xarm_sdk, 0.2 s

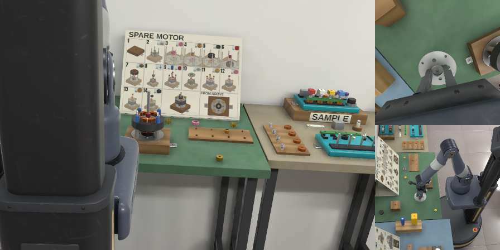R 392 52 91, 0 1 -100, -23 -97 -1, 30. Base. Camera -681 -148 491, 92 -8 -38, -6 -100 7
arm.set_servo_cartesian([392.3, 52.0, 90.9, -179.6, -0.1, -13.1])
arm.set_gripper_position(233)
base.move(0.0, 0.0, 0.0)

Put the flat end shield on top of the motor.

arm.set_servo_cartesian([378.6, 11.4, 125.6, -179.7, 0.0, -10.6])
arm.set_gripper_position(3)
